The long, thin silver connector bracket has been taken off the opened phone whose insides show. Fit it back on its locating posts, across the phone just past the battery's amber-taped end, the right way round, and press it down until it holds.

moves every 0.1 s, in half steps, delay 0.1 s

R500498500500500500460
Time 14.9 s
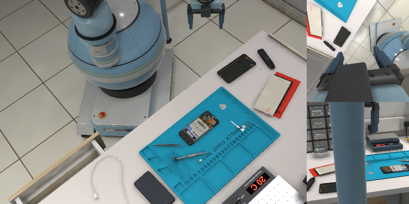C557 R518744485500600500400500509094e433627527

R504508489500496500460
R510522471500488500460
R517538449498480500460
R523550431498474500460
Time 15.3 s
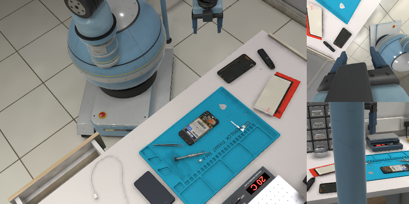C557 R520749479500600500400500501064e438629523

R527558422498470500464
R528560419498468499500
R528560419498468499500
R526562418498470499500
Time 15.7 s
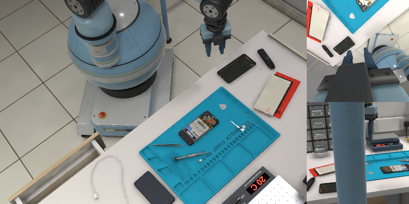C557 R525760464500600499402500481032e447635514

R526560418498470499500
R526560418498470499500
R528560419498468499500
R528560419498468499500
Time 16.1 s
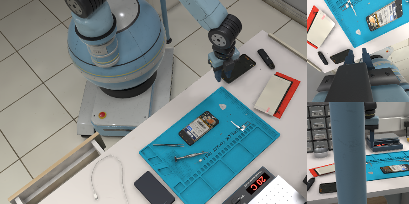C557 R532776444501600498410500456028e460647495

R528560419498470499500
R526560420498470499500
R527564422498476499500
R526568426500486498500
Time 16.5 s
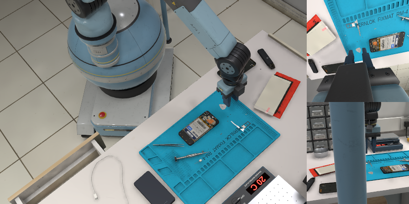C557 R537788429502600497420500439028e465657483

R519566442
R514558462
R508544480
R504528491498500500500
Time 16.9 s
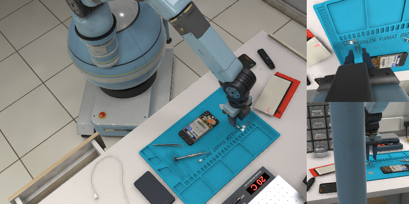C557 R541803417503600498423500437028e471673471

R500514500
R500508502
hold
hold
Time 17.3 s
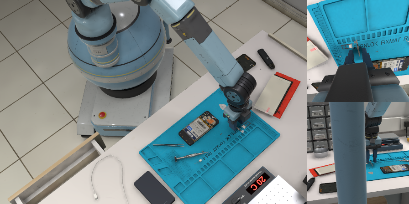C557 R541805417502600497423500436028e472674470

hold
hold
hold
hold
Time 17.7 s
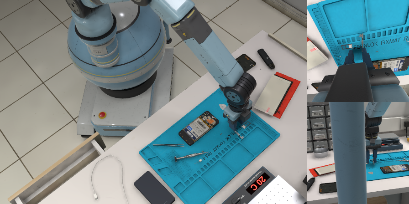C557 R541805417502600497423500436028e472674470

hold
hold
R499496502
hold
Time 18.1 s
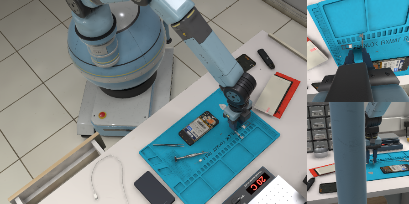C557 R541805417502600497423500436028e472674470

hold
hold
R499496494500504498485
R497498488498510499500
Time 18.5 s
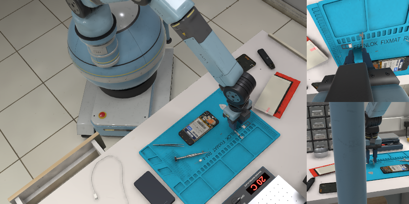C557 R541805417502600497423500437028e472674471

R493498481498518499500
R495502481495522497500
R494508483497516497500
R499514494
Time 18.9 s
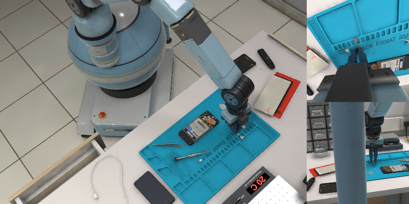C557 R540806413504600494415500447013e473674471

R497512497500502500500
R500506500
R500502500
hold
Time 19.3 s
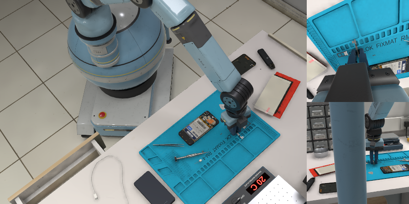C557 R540808412504600494414500449013e473676470

R500500502
hold
hold
R500498502500500500497
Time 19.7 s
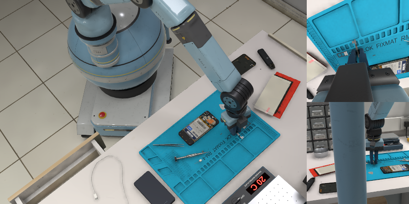C557 R540808412504600494414500449013e474676470

R500498502500500500496
hold
hold
R500498502500500500497
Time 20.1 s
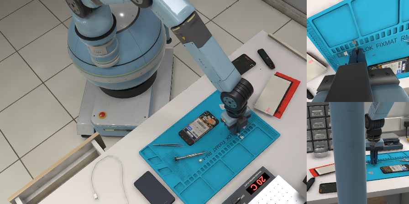C557 R540808412504600494414500449008e474676470

hold
hold
hold
R500488500
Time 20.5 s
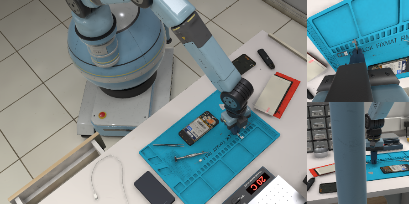C557 R540808412504600494414500449003e474676470

R499476502
R491466504500498500500
R478464511502496501500
R452474524507492504500
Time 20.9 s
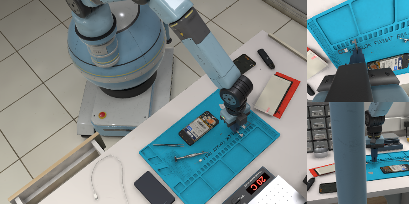C557 R538804413504600494415500448003e472674471

R428484535510488506500
R414494543510486508500
R414496545510486506500
R429498537507490504500
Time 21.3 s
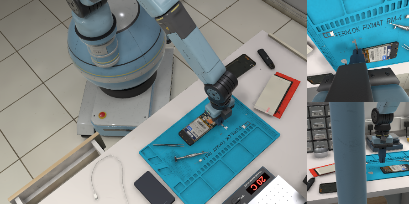C557 R523801421499600501420500440003e464666472

R445502527505494505500
R467506518
R481508508
R493506504
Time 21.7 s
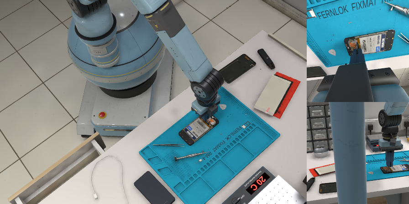C557 R512803426497600504422500437003e458661472

R497504503
R499502502
hold
hold
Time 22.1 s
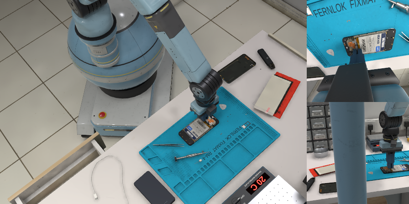C557 R512804426497600504422500437003e458661472

hold
hold
R502504501
R502508501
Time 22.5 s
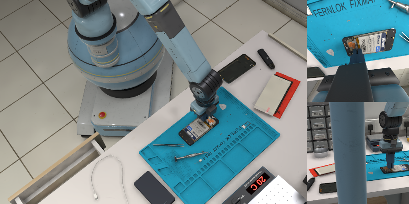C557 R512804426497600504422500437003e458661472

R502510501
R500508502
hold
R500500500
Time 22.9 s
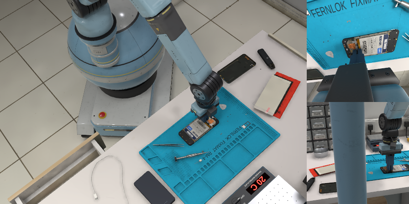C557 R512807426497600504422500437003e459663471

R500500500
hold
hold
R500500502500500500509
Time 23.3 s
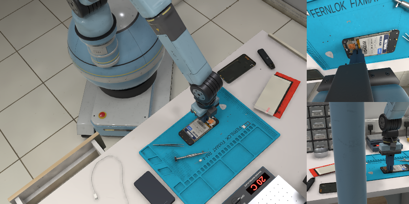C557 R512807426497600504422500437003e459663471

hold
hold
hold
hold
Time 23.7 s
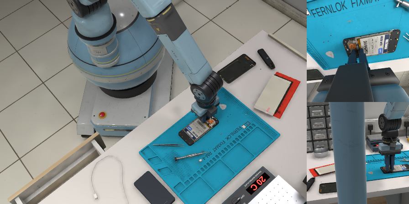C557 R512807426497600504422500437012e459663471

hold
hold
hold
R498496499
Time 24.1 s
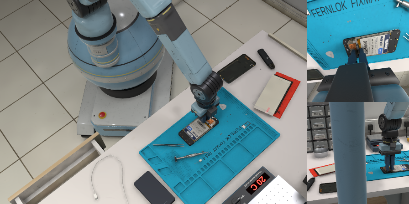C557 R512807426497600504422500437012e459663471

R498492499
R504490499498500499500
R510490500
R512494499497500497500
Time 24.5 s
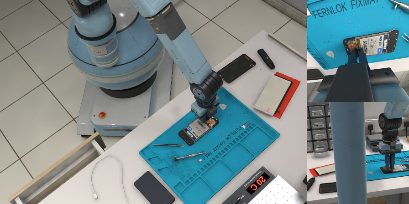C557 R513806426498600503422500437012e459663471

R512498499495500497500
R512498499495500497500
R512500499
R506504499
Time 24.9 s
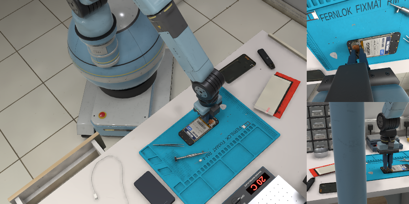C557 R515806426500600500422500437012e460662472

R504508499
R502506500
R500504500
R500504500
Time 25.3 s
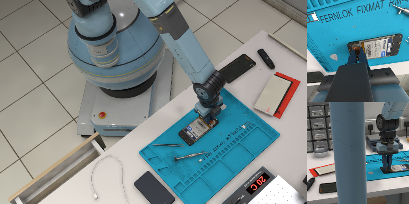C557 R516807425500600500422500437012e461664472

R500506500
hold
hold
hold
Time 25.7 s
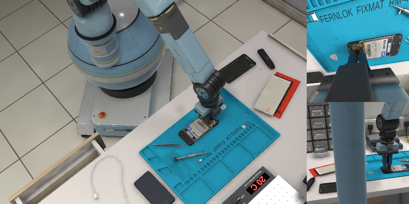C557 R516807425500600500422500437012e461664472

R500494502500500498540
R500480502500500498540
R500458500500500500540
R500444500500500500540
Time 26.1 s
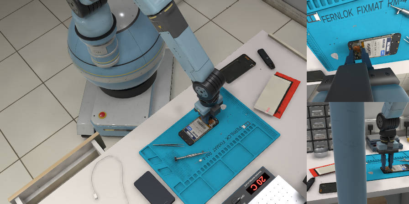C557 R516804425500600500422500437028e460663472

R500438500500500500540
R500440500500500500540
R500456500500500500540
R500472502500500500534
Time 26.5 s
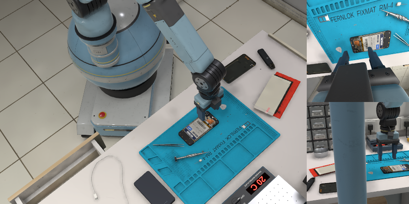C557 R516792425500600500422500437069e455655477

R502484501
R500488502
hold
hold
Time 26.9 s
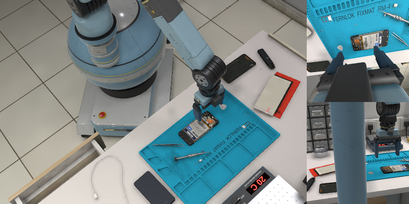C557 R516790425500600500422500437094e455655478

R500498500
hold
hold
hold
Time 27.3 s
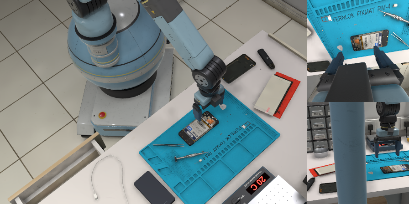C557 R516790425500600500422500437094e455655478

hold
hold
hold
hold
